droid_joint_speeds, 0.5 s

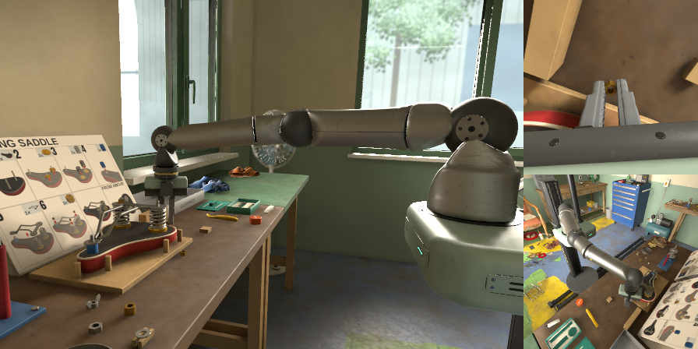R joints 29 90 78 41 -81 82 -108, 749 -113 41, 0 0 -100, -87 -49 0, 12. Torso joints 547. Base. Camera 270 707 313, 24 -96 -15, -97 -25 3

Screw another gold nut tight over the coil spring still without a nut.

[0.09, -0.25, 0.19, 0.41, 0.02, 0.25, -0.04, 0.92, 0.005, 0.000, 0.000, 0.000]
